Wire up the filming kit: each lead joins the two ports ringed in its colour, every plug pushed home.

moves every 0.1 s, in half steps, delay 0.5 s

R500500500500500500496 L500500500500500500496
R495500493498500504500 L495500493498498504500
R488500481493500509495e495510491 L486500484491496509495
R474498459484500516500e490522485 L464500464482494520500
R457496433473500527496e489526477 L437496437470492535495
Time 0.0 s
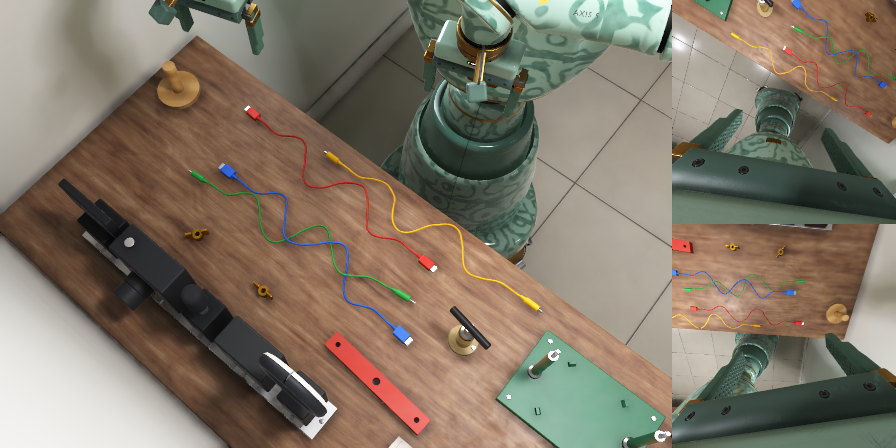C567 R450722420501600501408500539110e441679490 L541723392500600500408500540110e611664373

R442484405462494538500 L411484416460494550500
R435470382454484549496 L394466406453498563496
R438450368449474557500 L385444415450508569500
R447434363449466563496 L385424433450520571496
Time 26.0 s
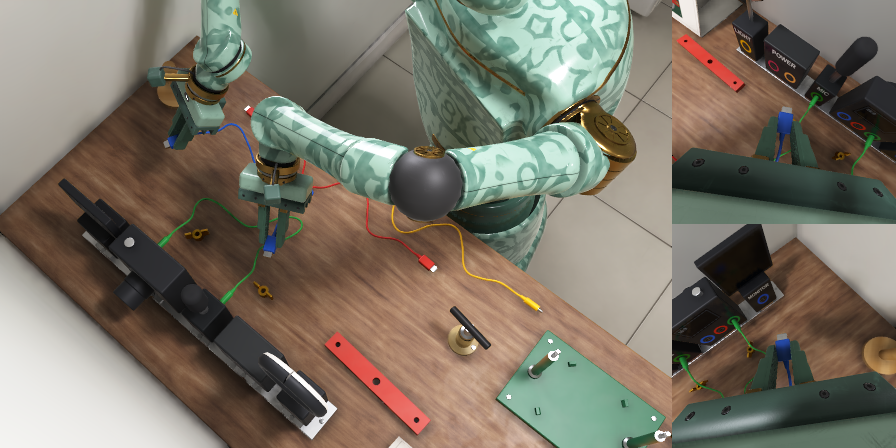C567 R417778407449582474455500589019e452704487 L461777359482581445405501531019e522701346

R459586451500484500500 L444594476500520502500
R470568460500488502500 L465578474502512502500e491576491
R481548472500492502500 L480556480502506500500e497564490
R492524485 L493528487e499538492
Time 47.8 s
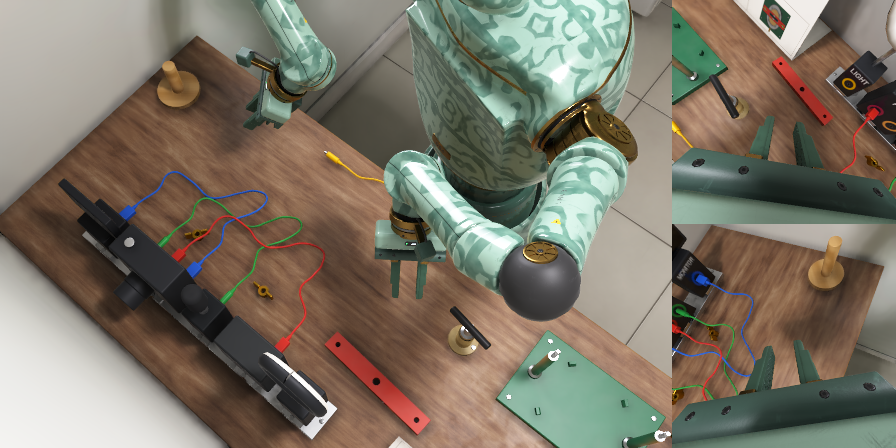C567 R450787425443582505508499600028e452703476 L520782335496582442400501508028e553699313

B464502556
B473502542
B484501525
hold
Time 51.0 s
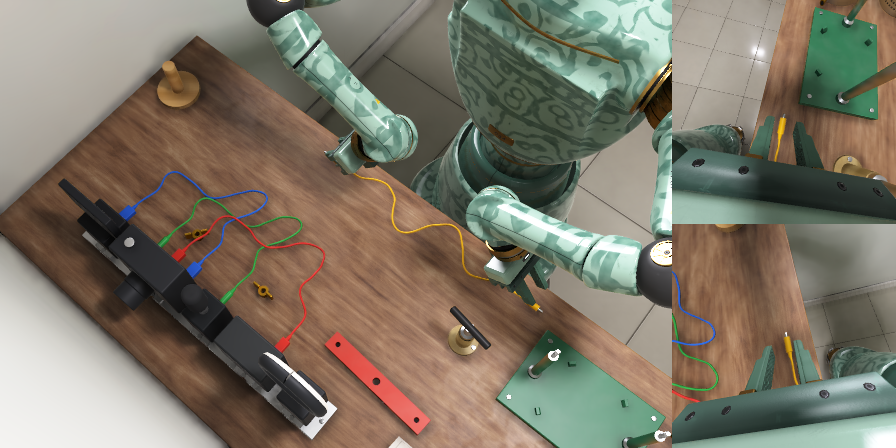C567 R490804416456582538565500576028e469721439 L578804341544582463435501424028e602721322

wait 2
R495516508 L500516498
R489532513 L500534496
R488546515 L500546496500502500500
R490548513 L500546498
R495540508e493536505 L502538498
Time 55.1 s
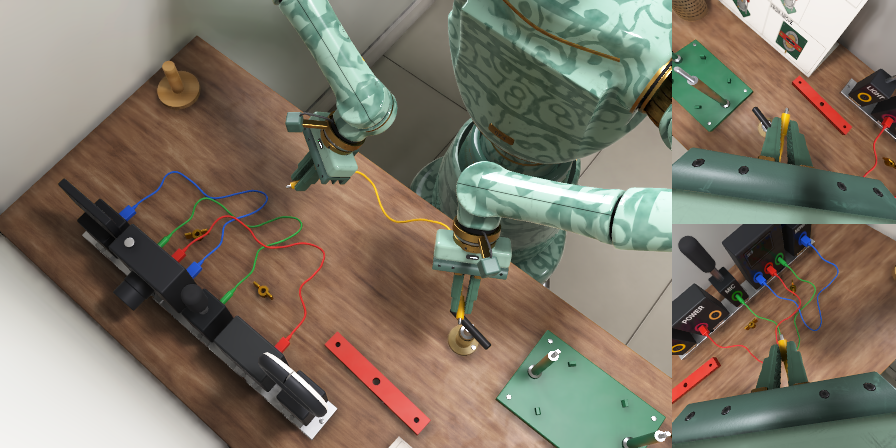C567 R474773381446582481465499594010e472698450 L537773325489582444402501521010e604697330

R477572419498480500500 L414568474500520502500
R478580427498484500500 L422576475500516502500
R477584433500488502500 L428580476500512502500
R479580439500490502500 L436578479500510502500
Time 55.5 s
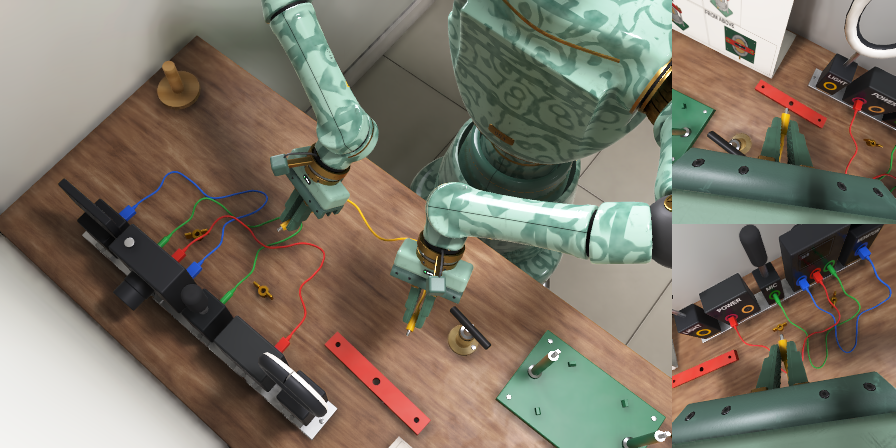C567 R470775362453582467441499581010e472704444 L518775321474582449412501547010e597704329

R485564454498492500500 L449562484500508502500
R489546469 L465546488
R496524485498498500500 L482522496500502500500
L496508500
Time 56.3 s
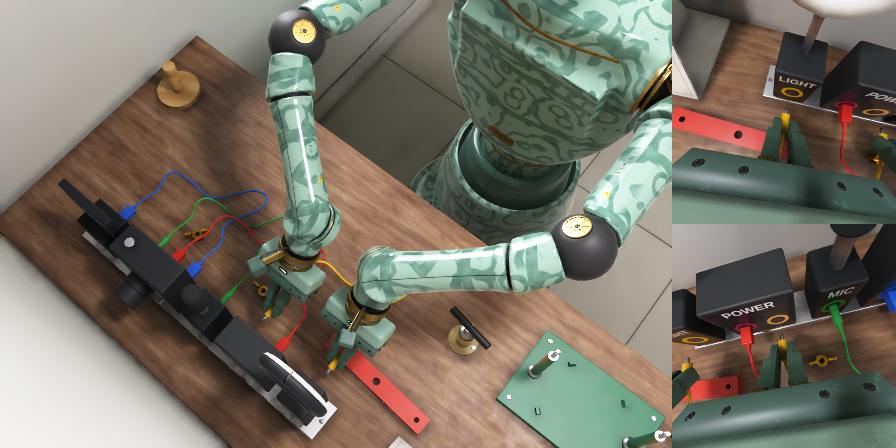C567 R461803334462582457425500566010e478730425 L488801311463582456424500565010e577731336

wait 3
R495502493 L494502495
R489502489 L489504487498502502500
R487502487 L486502484
R489500489 L487500487500500500500
R491498489 L489498489
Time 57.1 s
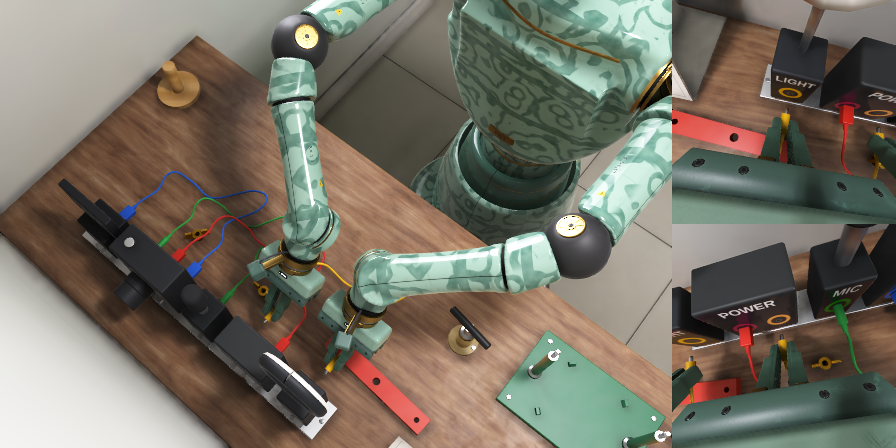C567 R461805333462582457424500566010e478732424 L487802311463582457424500565010e576732336

R491498489 L491498491
R489498489 L491498489
R489498489 L489498487
R485498486498500502500 L488498485498500504500
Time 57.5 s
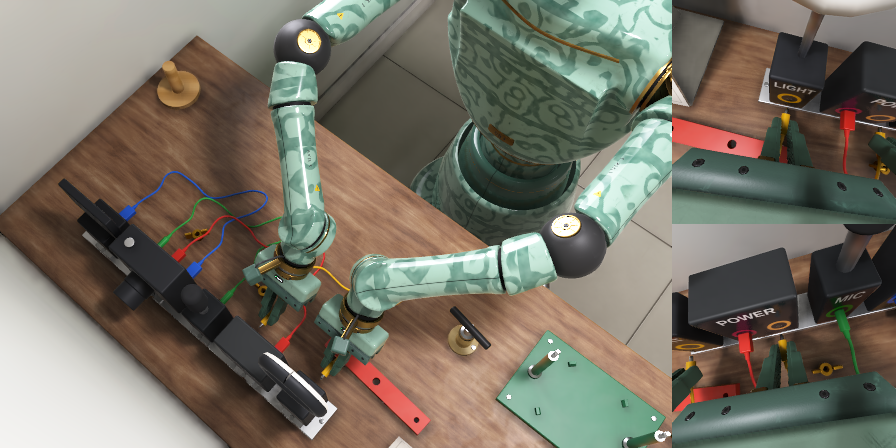C567 R459805331463582457425500566010e479733423 L485803309462582456425500566010e575734337

R482500482498500504500 L482500480495500506500
R480500480495500506500 L480500478493502505500
R477500475493500505500 L479500475493502505500
R478500479493500505500 L482500480
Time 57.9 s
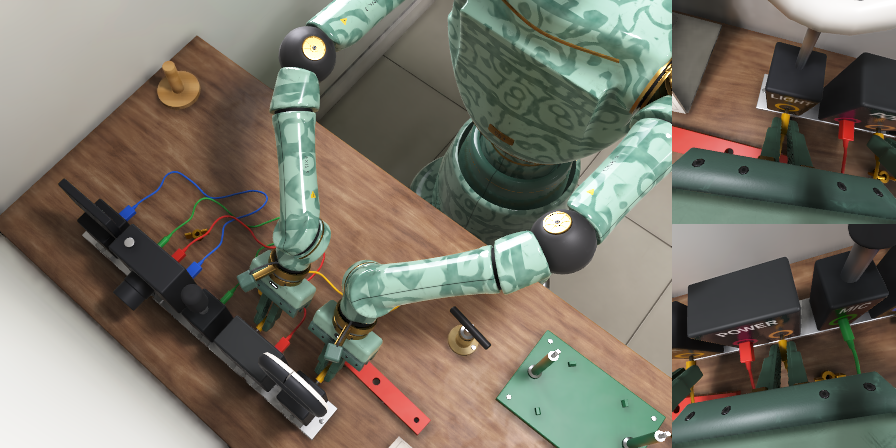C567 R457805329463582457425500566010e481735421 L483803307463582457425500566010e572736340

L482500480
hold
hold
R485500486496500504500 L487500487496502504500
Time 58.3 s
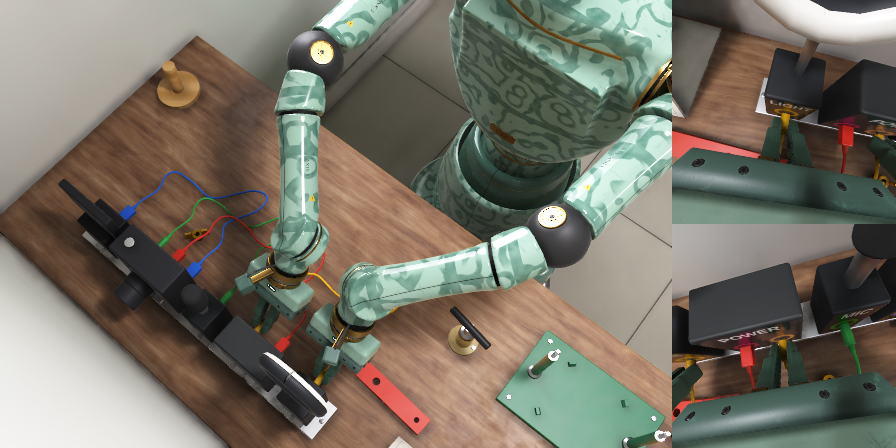C567 R456805328462582457425500566010e483737419 L482803305462581456424500565010e570738342

R491500493498500502500 L493500491498502504500
R496500498 L498500498500502502500
R502500502500500500500 L502500502500500500500
R502500504 L502500504500500500500
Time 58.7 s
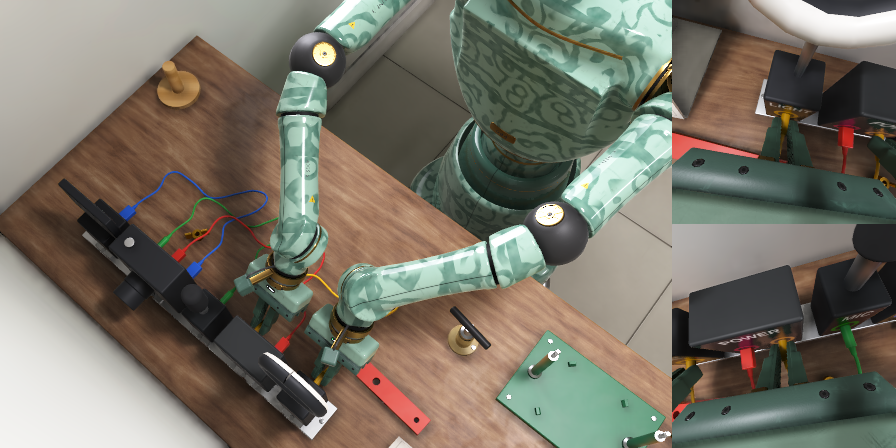C567 R456805327462582457425500566010e484737418 L482803305462581456424500565010e570739342

hold
L502500502
hold
R502500504500500500513 L502500502502500498513
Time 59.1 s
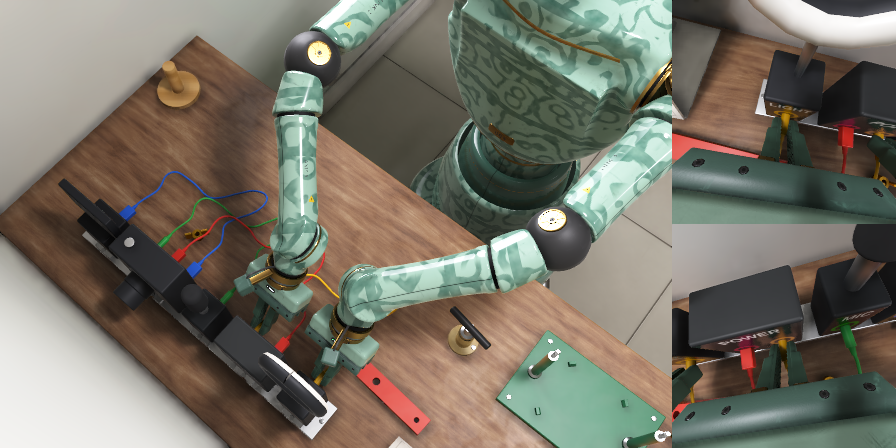C567 R456805327462582457425500566010e483736419 L482803305462582456425500566010e571737341

R502500504
L502500502500500500500
hold
R502496502 L504496502
R507486507 L507486509
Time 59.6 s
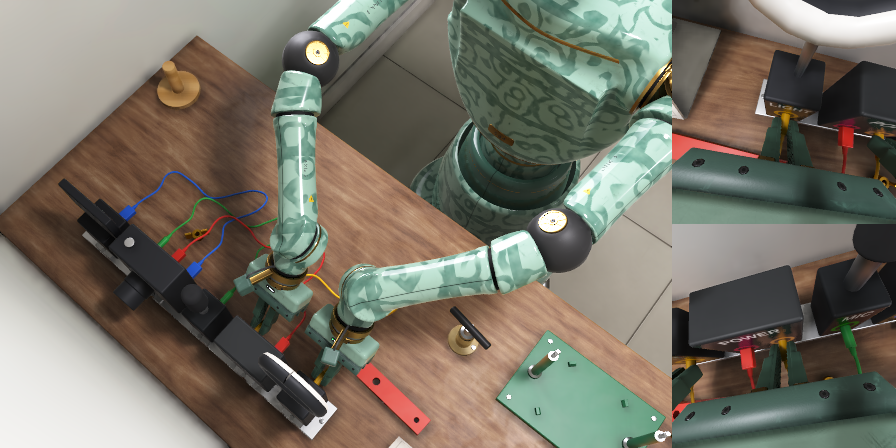C567 R456805327462582457425500566010e482736420 L482803305462581456425500566010e571737340

R514474518500500500505 L514474516500500500505
R525454533 L527456525
R531440546500500498512 L540444537500500500511
R534432556 L548434542
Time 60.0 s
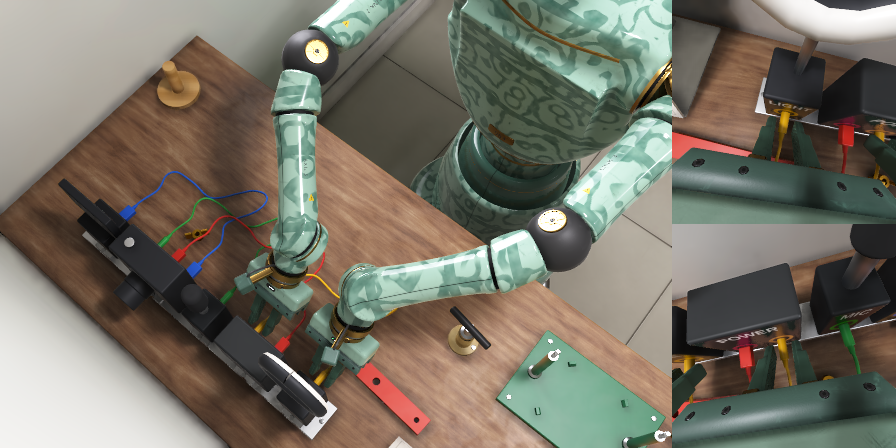C567 R456805328462582457425500566023e482736420 L482803305462582456425500566023e571737341

R533432562502500500511 L553434544500500500512
R533432564e476442556 L555436544
R533432566502500500511 L557436547502500498510
R531434564500500498500 L555438544
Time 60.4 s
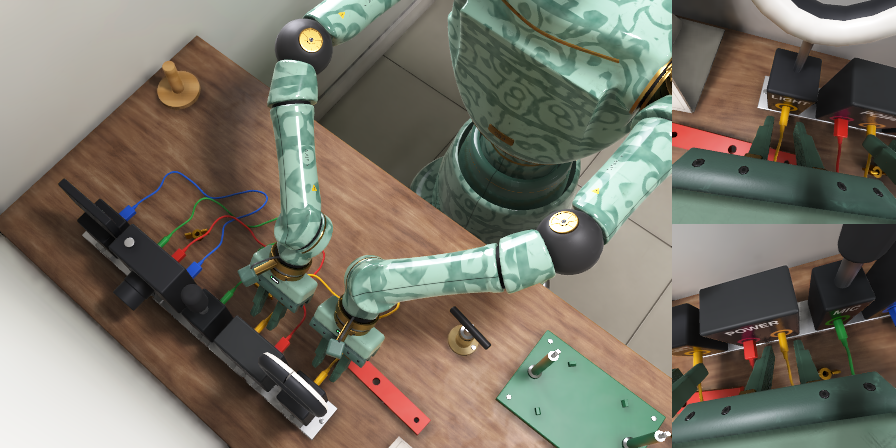C567 R459800331462582457425500566028e479730423 L485798308462582456425500566028e575731337

R530438558500500498504 L550442540500500498505
R525452545 L539456530
R517468532 L528470523
R506484517 L515484512
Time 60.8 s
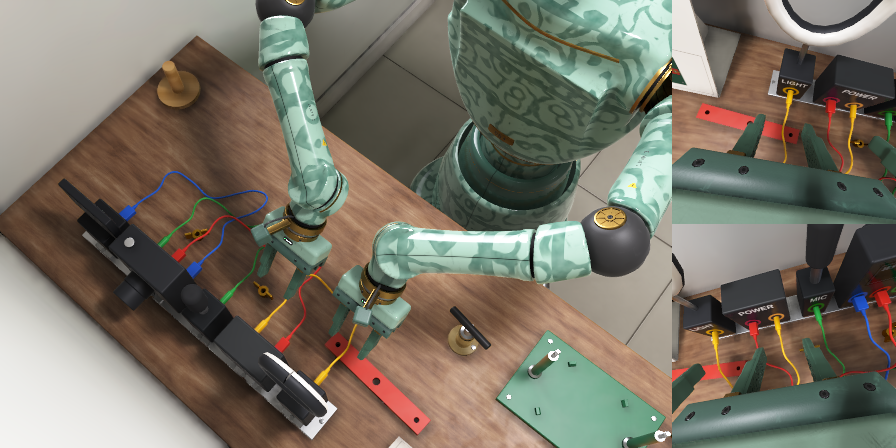C567 R465786343462582457425500566051e473717434 L495785317461581456425500566051e585717332

hold
R502498500
hold
hold
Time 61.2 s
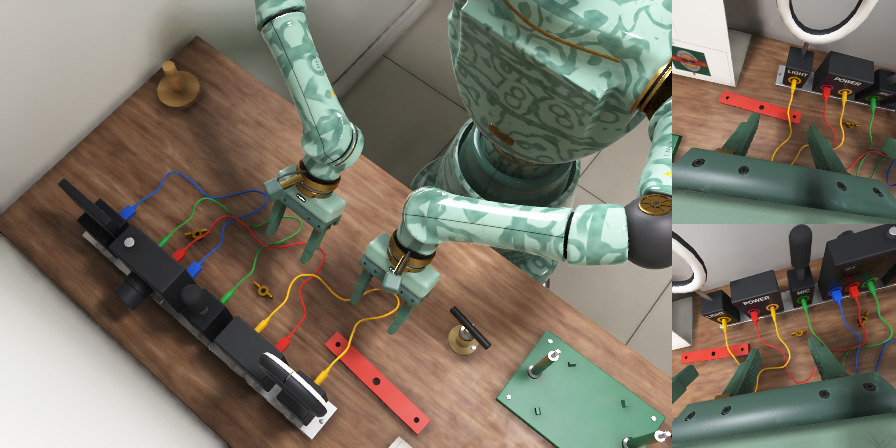C567 R471774355462582456424500566066e470707445 L505774325462581456425500566066e593706331

hold
hold
hold
hold
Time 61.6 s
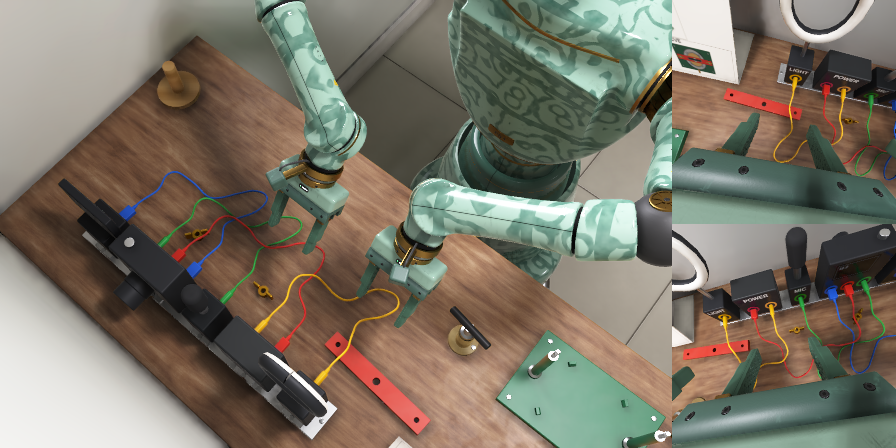C567 R472772357463582457425500566066e470706447 L507772326462582456425500566066e594704331

hold
hold
hold
hold
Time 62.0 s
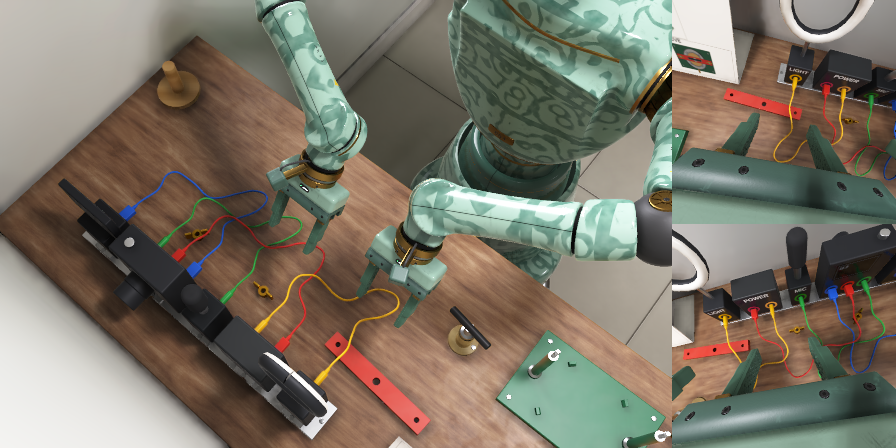C567 R472772357463582457425500566066e470705447 L507772327462582456425500566066e594704331

hold
hold
hold
hold
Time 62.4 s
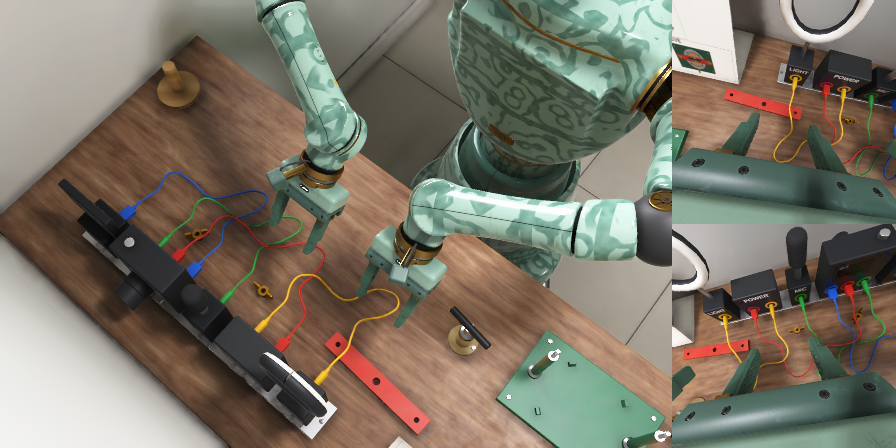C567 R472772357463582457425500566066e470705447 L507772327462582456425500566066e594704331

done
